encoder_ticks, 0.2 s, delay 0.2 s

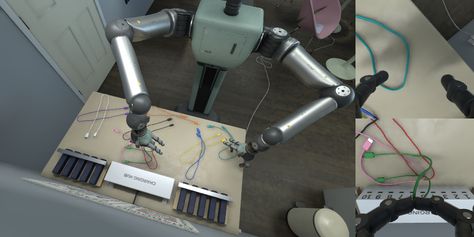R joints 112 30 -125 81 -64 19 45, 648 -240 184, 11 2 -99, -10 99 1, 0, tips 0 -10 129, 23 88 140, 0 5 132, -23 88 140. L joints 95 47 -116 100 -60 0 3, 535 257 53, 6 -10 -99, 76 65 -2, 73, tips 0 46 145, 23 -102 130, 0 -44 147, -23 -102 129. Torso joints 770. Base. Camera 858 -48 966, -46 -8 -89, -26 96 5
3328,2387,620,2966,1321,2262,2562,0,0,-10,129,23,88,140,0,5,132,-23,88,140,3130,2586,724,3185,1362,2050,2078,73,0,46,145,23,-102,130,0,-44,147,-23,-102,129,770,0,0,2048

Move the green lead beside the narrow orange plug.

3257,2322,625,2961,1374,2214,2636,0,0,-7,127,23,88,140,0,0,128,-23,88,140,3129,2586,724,3185,1363,2050,2078,73,0,46,145,23,-104,128,0,-44,147,-23,-103,129,770,0,0,2048
